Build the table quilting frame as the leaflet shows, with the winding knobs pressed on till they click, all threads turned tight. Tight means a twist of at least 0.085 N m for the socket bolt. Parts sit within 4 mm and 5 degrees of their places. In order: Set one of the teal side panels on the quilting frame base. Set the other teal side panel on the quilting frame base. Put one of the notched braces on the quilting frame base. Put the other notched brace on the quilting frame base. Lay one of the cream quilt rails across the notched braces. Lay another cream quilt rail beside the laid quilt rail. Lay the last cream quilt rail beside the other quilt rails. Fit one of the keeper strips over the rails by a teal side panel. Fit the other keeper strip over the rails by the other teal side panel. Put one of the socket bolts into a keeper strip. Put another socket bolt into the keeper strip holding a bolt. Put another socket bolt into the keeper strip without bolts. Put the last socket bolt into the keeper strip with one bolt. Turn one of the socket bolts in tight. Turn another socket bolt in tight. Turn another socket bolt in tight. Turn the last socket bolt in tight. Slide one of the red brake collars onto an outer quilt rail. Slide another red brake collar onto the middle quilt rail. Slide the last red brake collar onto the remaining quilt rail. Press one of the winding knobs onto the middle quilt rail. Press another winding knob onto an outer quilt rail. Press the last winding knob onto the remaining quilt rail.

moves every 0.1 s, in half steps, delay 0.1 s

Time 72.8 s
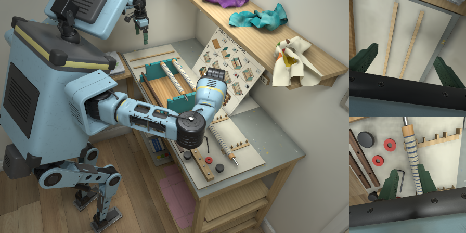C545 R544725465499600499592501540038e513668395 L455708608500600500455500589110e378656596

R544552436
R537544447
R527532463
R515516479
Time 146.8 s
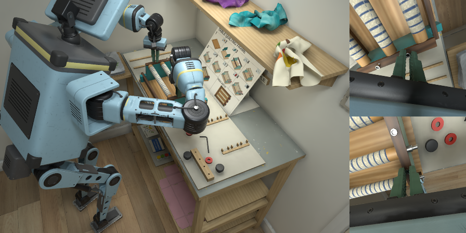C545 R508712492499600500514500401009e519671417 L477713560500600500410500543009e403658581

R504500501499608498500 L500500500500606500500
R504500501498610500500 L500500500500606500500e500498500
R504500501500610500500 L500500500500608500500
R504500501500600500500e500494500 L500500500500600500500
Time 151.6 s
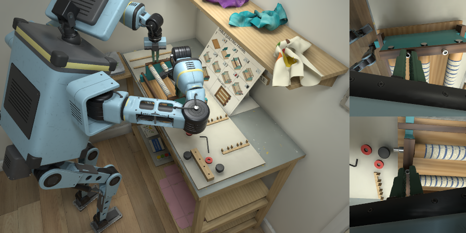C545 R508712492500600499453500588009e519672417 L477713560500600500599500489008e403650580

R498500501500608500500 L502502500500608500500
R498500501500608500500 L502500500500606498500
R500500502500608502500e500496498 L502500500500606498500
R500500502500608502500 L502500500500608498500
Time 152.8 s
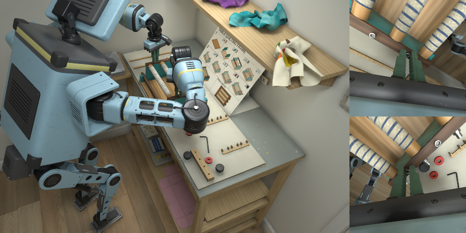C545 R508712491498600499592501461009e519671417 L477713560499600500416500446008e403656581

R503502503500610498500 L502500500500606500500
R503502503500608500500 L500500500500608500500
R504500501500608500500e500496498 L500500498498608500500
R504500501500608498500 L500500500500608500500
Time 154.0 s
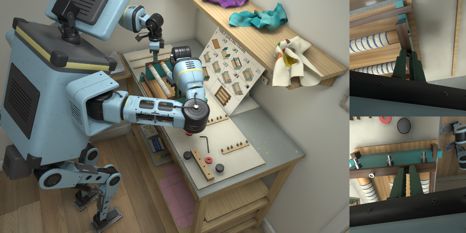C545 R508713492500600500413500451009e519671417 L477713560500600500507500600008e403660582

hold
R502500500500454500510 L500500500500454500510
R502500500500408500500 L500500500500408502500
R500500500500392500500e500496498 L500500500500394502500
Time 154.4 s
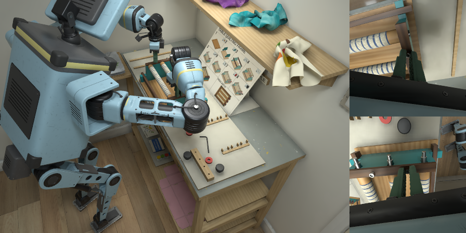C545 R508713492499600499426499433019e519671417 L477713560500600500484500599016e403659582

R500500500502390500500 L500500500500392500500
R500500500502390500500 L500500500500392500500
R500500500500392500500 L500500500500392500500e498488500
R500500500500392498500 L500500500500394500500
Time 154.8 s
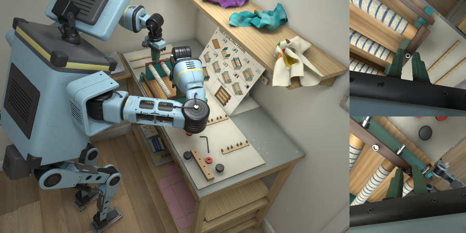C545 R508713492499600500499500400019e519671417 L477713560500600499417500556018e403658581

R500502500502392500500 L500498500500392500500
R500502498500392500500 L500500500500392500500
R500500500500392500500e501496496 L500500500500392500500
R500498500502390500500 L500500500500392500500
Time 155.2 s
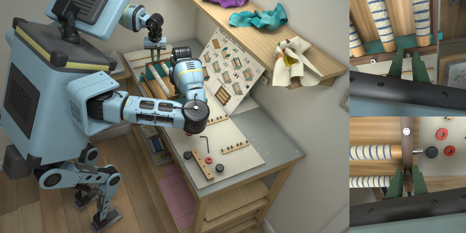C545 R508713492499600499572500431019e519671417 L477713560500600500402500478018e403657581

R500498500502390500500 L500500500500392500500
R500500500500392500500 L500500500500392500500e500488498
R500500500500392500500 L500500500500392500500
R500500500500392500500 L500500500500392500500
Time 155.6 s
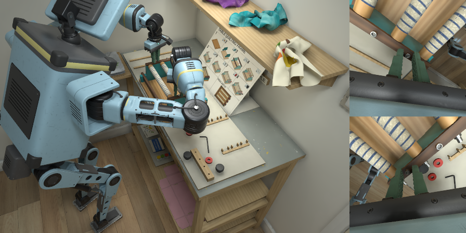C545 R508713492499600499600501507019e519672417 L477713560500600500450500414018e403655581

R500500500502392500500e500496500 L500500500500394500500
R500500500502392500500 L500500500500394500500
R500500500500392500500 L500500500500392500500
R500500500500392500500 L500500500500392500500e499482496
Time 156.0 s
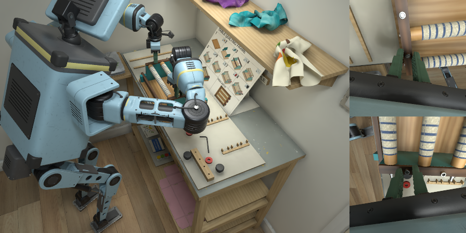C545 R508713492499600499563501578019e519672417 L477713560500600500528500404018e403653581

R500500500500390500500e500498500 L500500500500392500500
R500500500500390500500 L500498500500392500500
R500500500502392500500 L500498500500392500500
R500502500502392500500 L500502502500392500500
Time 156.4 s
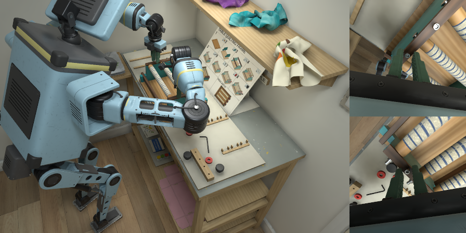C545 R508713492499600499485501599019e519672417 L477713560500600500589500455018e403650580

R500500500500392500500e500496498 L500500500500394500500
R500500500500392500500 L500500498500394500500
R500500500500392500500 L500500500500392500500
R500500500500392500500 L500500500500392500500
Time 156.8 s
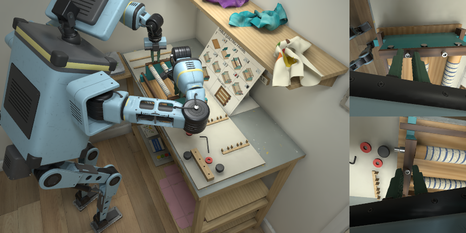C545 R508713492499600499418500557019e519672417 L477713560500600500594500534018e403647579

R500500500500398500500 L500500500500400500500
R500500500500438500500 L500500500500438500500
R500500500500478500500
L500500500498496500500
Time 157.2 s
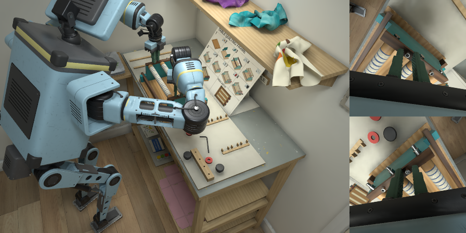C545 R508713492499600499400499502019e519673417 L477713560500600501559500580018e403646578

hold
hold
R500500500500546500481e500494498 L500500500500546500482
R500500500500592500500 L500500500500592500500
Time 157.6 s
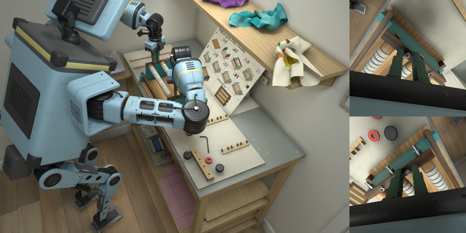C545 R508713492499600499400499506019e519672417 L477713560500600500562500578018e403647579

R500500500500608498500 L500500500502606500500
R500500500500608500500 L500500502502608500500
R500500500500608500500e500496500 L500500502500608500500
R500500500500608500500 L500500500500608498500
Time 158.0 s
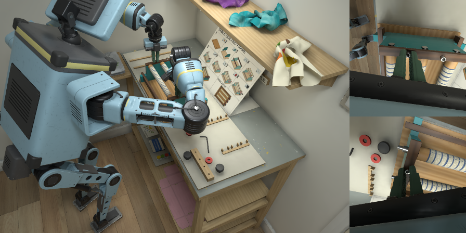C545 R508713492499600499435500576009e519672417 L477713560499600500600501509008e403650580

R500500500500608500500 L502500500500608498500
R500500500500608500500 L502500500500608500500e498504501
R500500500500608500500 L502500500500608500500
R500500502500610500500e500494500 L502500500500608498500
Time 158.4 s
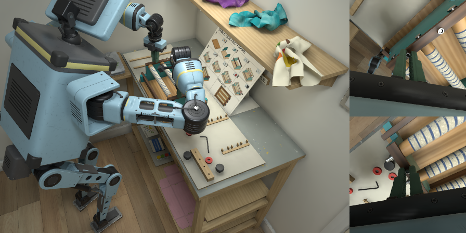C545 R508713492500600499512501599009e519672417 L477713560500600500575500433008e403652580

R500500502500610502500 L502500500499606498500
R500500502500608502500 L502500500500606500500
R500500500500608500500 L502500500500608500500
R500500500500608500500 L502500500500608500500
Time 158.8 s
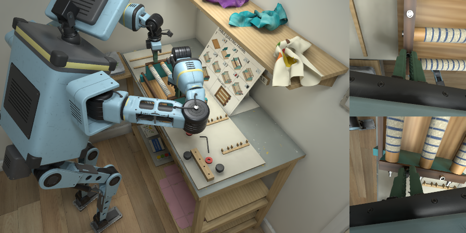C545 R508713492499600499581502559009e519672417 L477713560500600500503500400008e403654581

R500500502500608500500e500494498 L502500500499608498500
R501500502498608500500 L502500499499606498500
R501500502500608500500 L502500499500608500500
R502500500500608500500 L502500499500608500500
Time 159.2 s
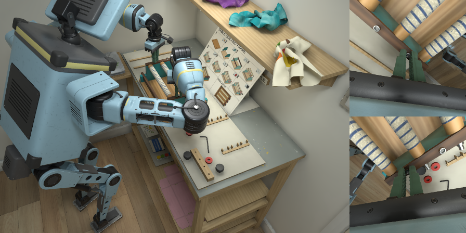C545 R508713492499600499598501481009e519671417 L477713560500600500429500429008e403657581

R502500500500610500500 L502500499500608500500e502502499
R501500502500610500500 L500500500500608500500
R501500502500608498500e500494500 L500500500500608500500
R501500502500608498500 L500500500500608500500
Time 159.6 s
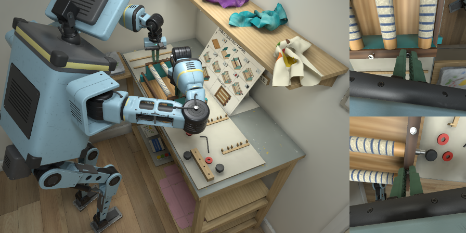C545 R508713492498600499552500415009e519671417 L477713560500600500400500504008e403658581

R504500501500610500500 L500500498500608500500
R504500501500610500500 L500498498500608500500
R504500501498608500500e500494498 L500498500500608500500
R502500500498608500500 L500500500500608500500
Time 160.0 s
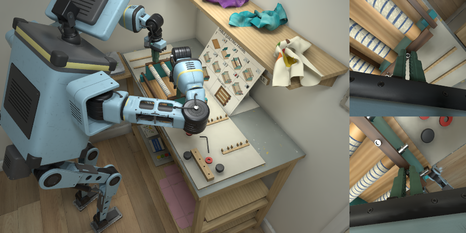C545 R508713492499600500473499404009e519671417 L477713560500600500434500576008e403659582

R502500500499610498500 L500498500500606500500
R502500500500602498500 L500498500500600500500
R502500500500562500500 L500498500500562500500
R502500500500522500500 L500498500500522500500
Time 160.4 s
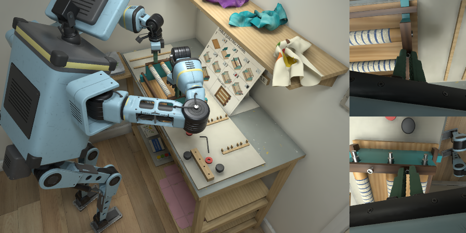C545 R508713492499600500414499449009e519671417 L477714560500600500503500600008e403660582

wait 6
L500496500
hold
hold
R502500500500454500510 L500496500500454500510e502490499
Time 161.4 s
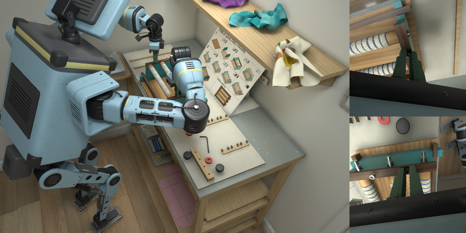C545 R508713492499600500412499452009e519671417 L477714560500600500507500600008e403660582

R502500500500408500500e501496496 L500496500500410500500
R500500500500390500500 L500498500500394500500
R500498500502390500500 L500502502500392500500
R500500500502392500500 L500502502500392502500
